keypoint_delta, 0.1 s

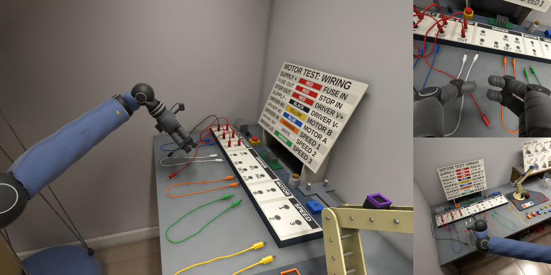R -63 427 734, 59 80 5, 27 -14 -95, 19, tips 0 -21 159, 15 20 160, -15 20 160. Base. Camera 538, 0 47 88, 100 0 0

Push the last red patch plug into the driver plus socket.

R489502474439530498453531503t500500499i500500500m500500500 B500500500
